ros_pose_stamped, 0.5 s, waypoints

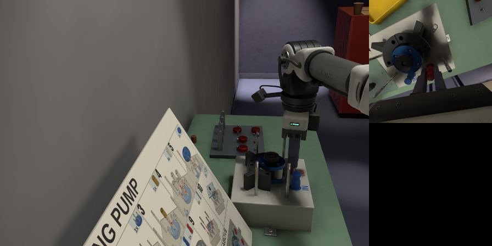R 560 -15 944, 0 0 -100, -16 -99 0, 17. Base. Camera 645 715 1348, 19 -90 -40, -98 -18 -5
pose: {position: {x: 0.5596, y: -0.0155, z: 0.9444}, orientation: {x: -0.997, y: 0.081, z: -0.001, w: 0.001}}
gripper: {position: 0.0169}
base: {forward: 0.0000, left: 0.0000, turn_left: 0.000}

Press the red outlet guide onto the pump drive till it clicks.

pose: {position: {x: 0.5595, y: -0.0163, z: 0.9397}, orientation: {x: -0.997, y: 0.081, z: -0.001, w: 0.001}}
gripper: {position: 0.0000}
base: {forward: 0.0001, left: 0.0000, turn_left: 0.000}
